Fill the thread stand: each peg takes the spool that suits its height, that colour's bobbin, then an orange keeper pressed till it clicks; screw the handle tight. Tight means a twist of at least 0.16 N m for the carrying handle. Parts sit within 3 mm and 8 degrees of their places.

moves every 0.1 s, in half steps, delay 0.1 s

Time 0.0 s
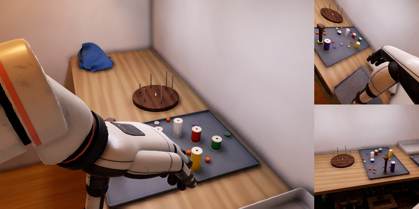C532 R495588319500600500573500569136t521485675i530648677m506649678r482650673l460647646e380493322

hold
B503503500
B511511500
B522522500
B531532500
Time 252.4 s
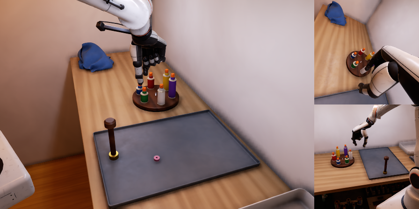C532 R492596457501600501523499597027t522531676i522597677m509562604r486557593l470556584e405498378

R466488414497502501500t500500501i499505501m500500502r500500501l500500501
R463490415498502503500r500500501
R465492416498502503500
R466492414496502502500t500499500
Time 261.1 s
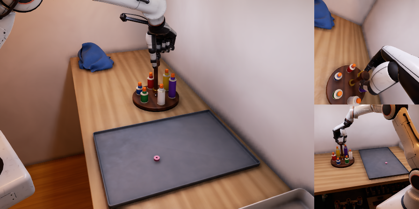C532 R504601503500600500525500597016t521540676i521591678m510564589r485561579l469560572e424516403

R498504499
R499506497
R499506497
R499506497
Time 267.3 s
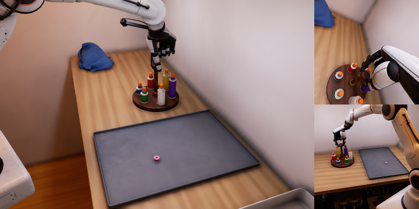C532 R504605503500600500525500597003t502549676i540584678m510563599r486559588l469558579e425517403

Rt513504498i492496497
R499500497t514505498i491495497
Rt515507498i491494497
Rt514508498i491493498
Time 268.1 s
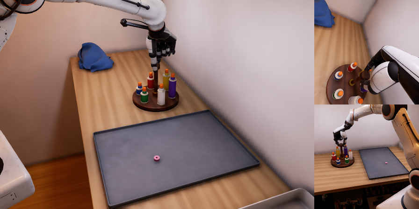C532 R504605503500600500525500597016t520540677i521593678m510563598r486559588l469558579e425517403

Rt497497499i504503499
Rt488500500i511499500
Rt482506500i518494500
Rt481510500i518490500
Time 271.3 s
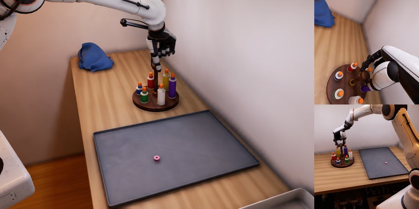C532 R504605503500600500525500597005t503548676i539585678m510563599r486559588l469558579e425517403

Rt514505498i491495497
Rt514507498i491494497
Rt513508498i491492498
Rt511510498i494491498
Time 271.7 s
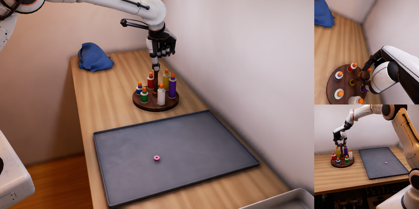C532 R504605503500600500525500597014t513542676i529591678m510563599r486559588l469558579e425517403

Rt505499500i496501500
Rt503497499i499503499
Rt501496499i500504499
Rt495497500i505502500
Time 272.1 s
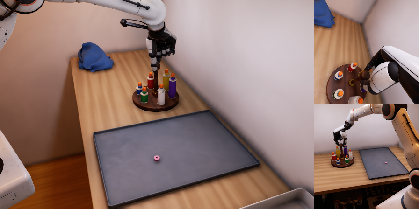C532 R504605503500600500525500597018t520539677i522594678m510563599r486559588l469558579e425517403

Rt487501500i513499500
Rt480507500i518493500
Rt482511500i517490500
Rt491511500i509490500
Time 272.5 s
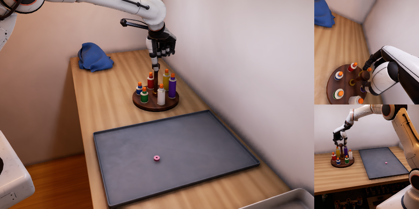C532 R504605503500600500525500597018t508538676i534594678m510563599r486559588l469558579e425517403

Rt501511500i500490499
Rt508511499i494490498
Rt510507500i494492498
Rt509505500i494494498
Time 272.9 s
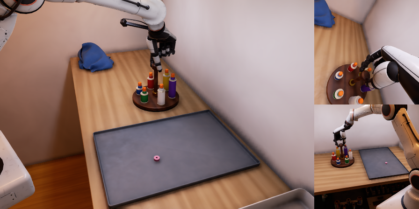C532 R504605503500600500525500597002t500550677i542583678m510563599r486559588l469558579e425517403

Rt510504500i494494498
Rt511504499i493495497
Rt513504498i492495497
Rt513505498i491495497
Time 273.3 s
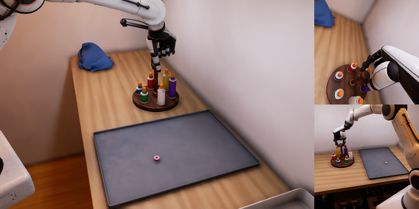C532 R504605503500600500525500597006t504547677i537586678m510563599r486559588l469558579e425517403

R499498497t514506497i491494497
Rt513508497i492492497
Rt512509497i494491497
Rt506500500i495500500
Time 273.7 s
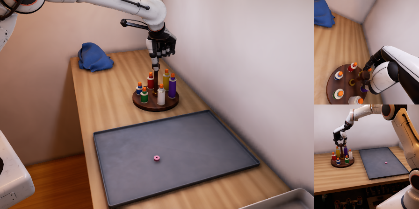C532 R504605503500600500525500597015t515541676i526591678m510563599r486559588l469558579e425517403

Rt503498500i497503500
Rt501496500i499505500
Rt498497500i502503500
Rt490499500i510500500
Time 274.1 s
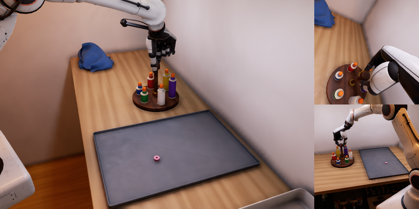C532 R504605503500600500525500597019t521538676i521594678m510563599r486559588l469558579e425517403

Rt483505500i517495500
Rt481510500i519491500
Rt487511499i512490499
Rt497510500i503490499
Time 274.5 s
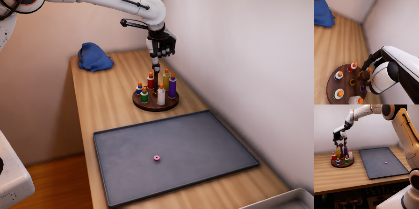C532 R504605503500600500525500597015t504541677i538591678m510563599r486559588l469558579e425517403

Rt505511499i495490498
Rt508510499i493490498
Rt509506500i495493498
Rt509505500i495494498
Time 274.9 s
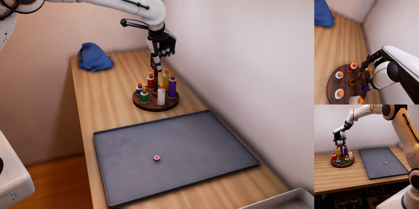C532 R504605503500600500525500597002t501550676i540583678m510563599r486559588l469558579e425517403

Rt511504500i494495498
Rt512504499i492496498
Rt514504498i492495497
Rt515505498i491494497
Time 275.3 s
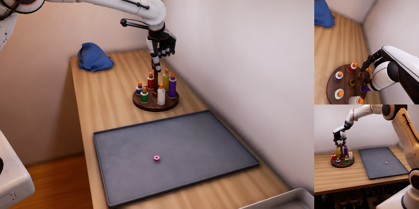C532 R504605503500600500525500597007t504546677i536587678m510563599r486559588l469558579e425517403

Rt514507498i491493497
Rt513509497i492492497
Rt511510497i495491497
Rt505499499i497501499
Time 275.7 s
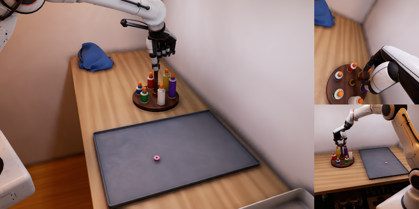C532 R504605503500600500525500597015t516540677i524592678m510563599r486559588l469558579e425517403

Rt502496500i499504500
Rt500496500i501504500
Rt493498500i506502500
Rt485502500i514498500
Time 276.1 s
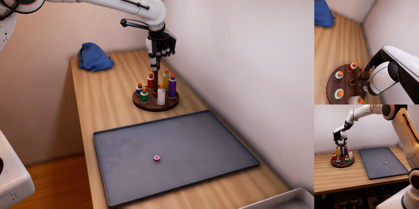C532 R504605503500600500525500597020t521537676i522595678m510563599r486559588l469558579e425517403

Rt480508500i518492500
Rt483510500i516490500
Rt493511499i507490499
Rt503511499i499490498
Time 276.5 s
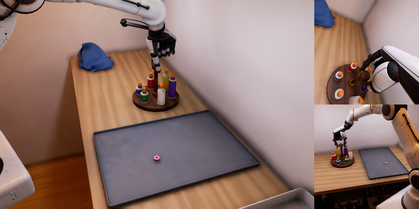C532 R504605503500600500525500597012t500543677i541589678m510563599r486559588l469558579e425517403

Rt509511499i494489498
Rt509506500i494493498
Rt509505500
Rt510504500i494495498
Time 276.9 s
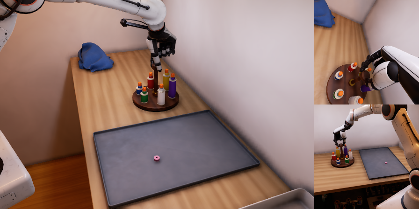C532 R504605503500600500525500597002t501550676i541583678m510563599r486559588l469558579e425517403

R499500497t511504499i493495498
Rt513504499i492496498
Rt514505498i491495497
Rt515506498i491494497
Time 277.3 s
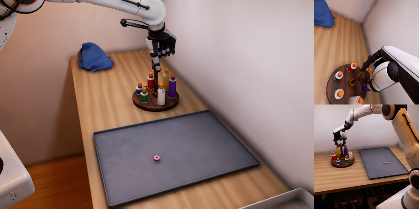C532 R504605503500600500525500597009t506545676i535587678m510563599r486559588l469558579e425517403

Rt514508497i491493497
Rt512509497i493491497
Rt506500500i495500500
Rt503497500i498503500
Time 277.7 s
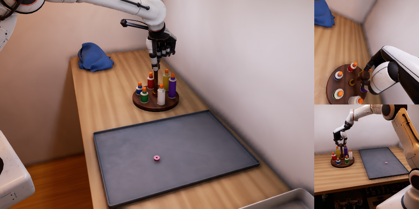C532 R504605503500600500525500597015t518540676i523592678m510563599r486559588l469558579e425517403

Rt502496500i500504500
Rt497497500i504503500
Rt489500500i512499500
Rt481506500i518494500
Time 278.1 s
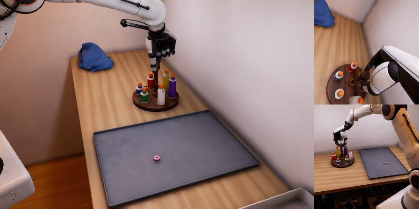C532 R504605503500600500525500597021t520537676i522596678m510563599r486559588l469558579e425517403

Rt481510500i518490500
Rt489511500i510490500
Rt499511500i501491499
Rt507511499i495490498
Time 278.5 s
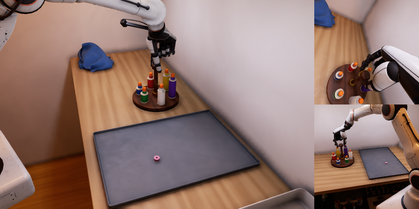C532 R504605503500600500525500597009t499545677i543587678m510563599r486559588l469558579e425517403

Rt509510499i494490497
Rt509505500i495493498
Rt509504500i494494498
Rt511503499i493495497
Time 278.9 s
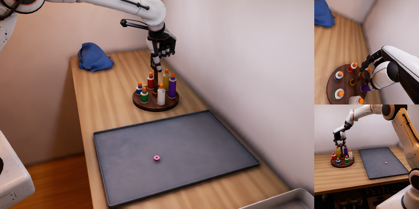C532 R504605503500600500525500597002t501550676i541583678m510563599r486559588l469558579e425517403

Rt512504498i492495497
Rt514504498i491495497
Rt514506498i491494497
Rt514507498i491493497
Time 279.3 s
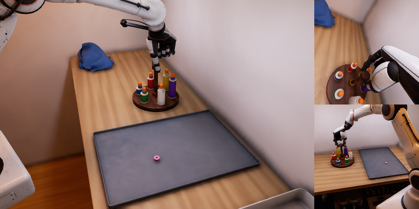C532 R504606503500600500525500597010t508544676i533589678m510563599r486559588l469558579e425517403

Rt513509497i493492497
hold
Rt504498500i497502500
Rt502496500i499504500
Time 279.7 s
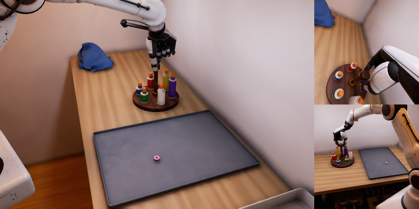C532 R504606503500600500525500597016t519540676i522592678m510563599r486559588l469558579e425517403

Rt499496500i501504500
Rt492498500i508501500
Rt484504500i516496500
Rt480509500i519491500
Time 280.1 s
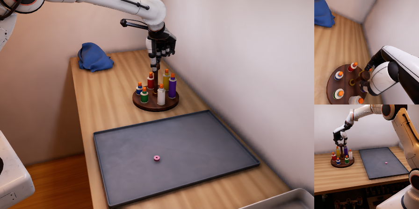C532 R504605503500600500525500597022t518536676i524596678m510563599r486559588l469558579e425517403

Rt485511500i514490500
Rt495510499i505491499
Rt504511499i497490498
Rt509511499i494490498
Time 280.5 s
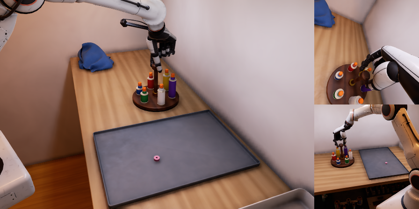C532 R504605503500600500525500597006t499547676i543586678m510563599r486559588l469558579e425517403

Rt509506500i494493498
Rt509504500
Rt510504500i494495498
Rt511504499i492495498
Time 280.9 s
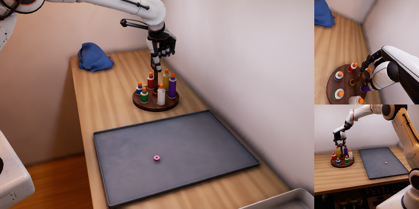C532 R504605503500600500525500597003t502549676i540584678m510563599r486559588l469558579e425517403

Rt513504498i491495497
Rt514505498i491495497
Rt514507498i491493497
Rt513508497i492492497
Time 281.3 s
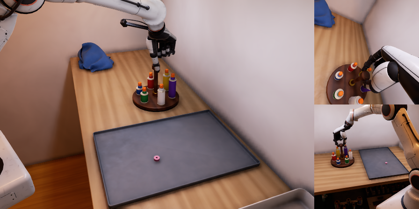C532 R504605503500600500525500597012t510543676i531590678m510563599r486559588l469558579e425517403

Rt511509497i494491497
Rt505499500i496501500
Rt502497500i499504500
Rt500496500i500504500
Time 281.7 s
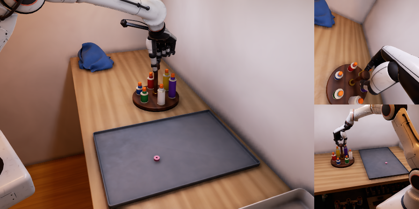C532 R504605503500600500525500597016t520540676i521592678m510563599r486559588l469558579e425517403

Rt495497500i505502500
Rt487501500i513498500
Rt481507500i519493500
Rt482511500i517490500
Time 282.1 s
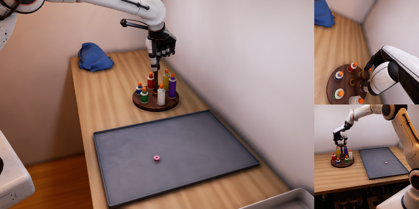C532 R504605503500600500525500597021t515536677i527595678m510563599r486559588l469558579e425517403

Rt491511499i508491499
Rt501511499i499490498
Rt507511499i494490498
Rt509506500
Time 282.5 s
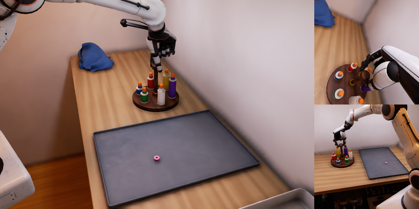C532 R504605503500600500525500597003t499549676i542584677m510563599r486559588l469558579e425517403

Rt509505500i495493498
Rt510504500i495494498
Rt511504499i493495497
Rt513504498i492496497
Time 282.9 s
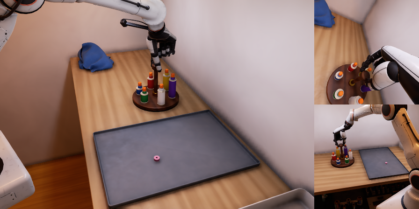C532 R504605503500600500525500597004t502548676i539584678m510563599r486559588l469558579e425517403

Rt514505498i490495497
Rt515506498i491494497
Rt514508498i492492498
Rt512509498i494491498
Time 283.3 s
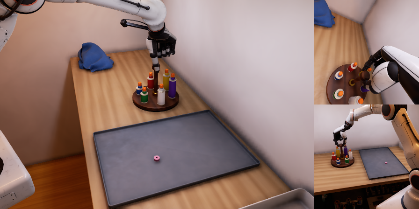C532 R504605503500600500525500597013t512542676i529591678m510563599r486559588l469558579e425517403

Rt506500500i495500500
Rt503497499i497502499
Rt502495499i499504499
Rt498497499i502503499
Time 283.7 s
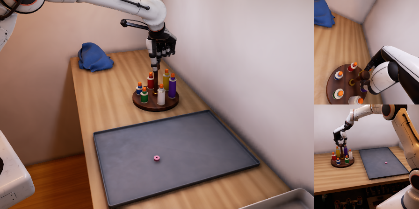C532 R504605503500600500525500597017t520539677i522593678m510563599r486559588l469558579e425517403

Rt490499500i510500500
Rt483505500i517495500
Rt481510500i519491500
Rt487511500i512490500
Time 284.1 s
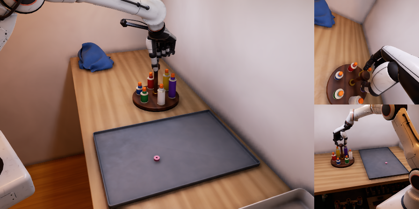C532 R504605503500600500525500597020t511537676i532595678m510563599r486559588l469558579e425517403

Rt497511500i503491499
Rt505511500i495490499
Rt508510500i493490498
Rt509506500i495493498
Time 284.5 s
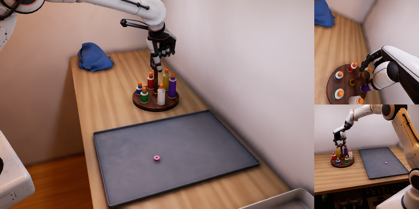C532 R504605503500600500525500597002t500550676i542583677m510563599r486559588l469558579e425517403

R499500497t509505500i495494498
Rt511504499i494495497
Rt512504498i492495497
Rt514504498i492495497
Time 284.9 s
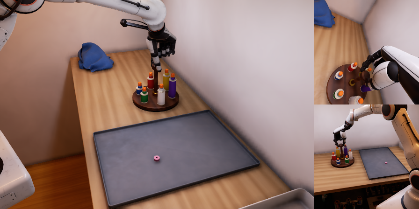C532 R504605503500600500525500597005t503548677i538585678m510563599r486559588l469558579e425517403

Rt515505498i491494497
Rt514507498i491493497
Rt513508498i492492498
Rt511510498i495491498
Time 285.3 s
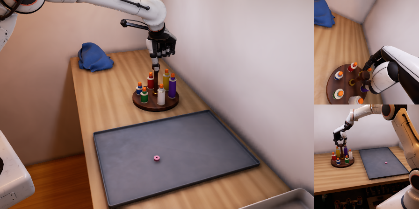C532 R504606503500600500525500597014t513541676i528591678m510563599r486559588l469558579e425517403

Rt505499500i497501500
Rt503496500i499504500
Rt500495499
Rt494497499i507502499
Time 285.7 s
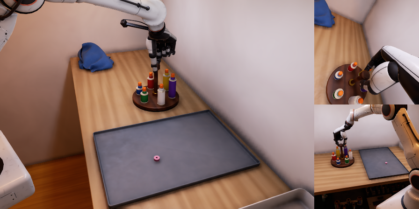C532 R504605503500600500525500597018t520539677i522594678m510563599r486559588l469558579e425517403

Rt485502500i514497500
Rt480508500i519492500
Rt483511500i515490500
Rt493511500i507490499
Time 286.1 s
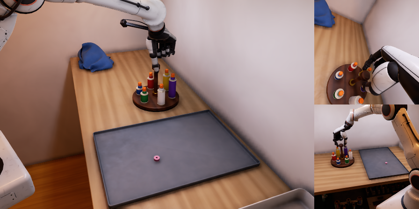C532 R504606503500600500525500597018t507539676i536593678m510563599r486559588l469558579e425517403

Rt503511499i498490498
Rt508511499i494489498
Rt509506500i494493499
Rt509505500i495494498
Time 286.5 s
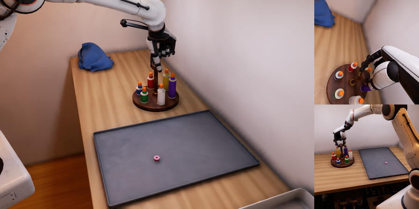C532 R504606503500600500525500597001t500550676i541583677m510563599r486559588l469558579e425517403

Rt510504500i494495498
Rt511504499i493495497
Rt513504498i492495497
Rt514505498i491495497
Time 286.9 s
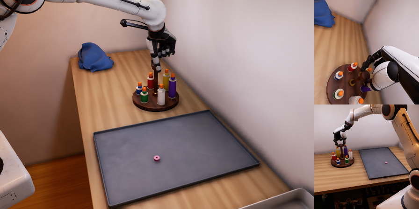C532 R504605503500600500525500597006t504547677i537586678m510563599r486559588l469558579e425517403

Rt514506498i491494497
Rt513508497i491492497
Rt512509497
Rt506499500i496500500
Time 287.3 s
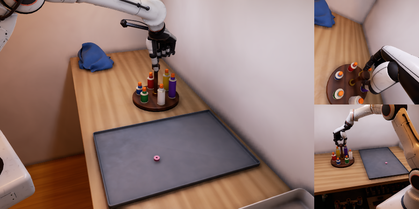C532 R504606503500600500525500597015t515541676i526592678m510563599r486559588l469558579e425517403

Rt503497500i499503500
Rt501496500i499504500
R498498499t496497500i503503500
Rt488500500i511499500
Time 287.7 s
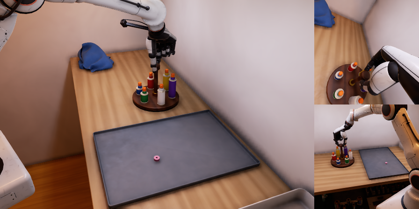C532 R504605503500600500525500597020t521538676i522595678m510563599r486559588l469558579e425517403

Rt481506500i518494500
Rt481510500i518490500
Rt489511499i510490499
Rt499511500i501490499
